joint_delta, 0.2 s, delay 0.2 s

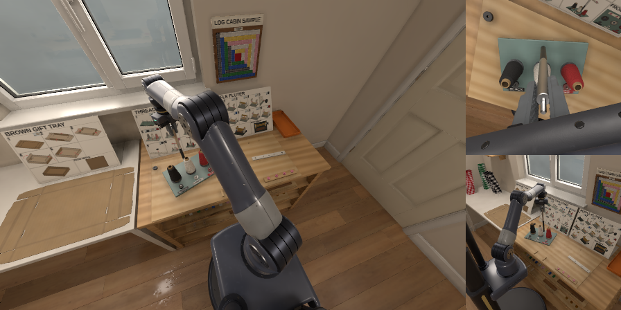R joints -22 54 41 0 85 -17, 622 232 1025, 0 0 -100, 63 -78 0, 15. Torso joints 513. Base. Camera 14 131 1533, 60 -19 -78, -31 -95 0

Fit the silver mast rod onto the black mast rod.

R500496506500491714492 B500500500
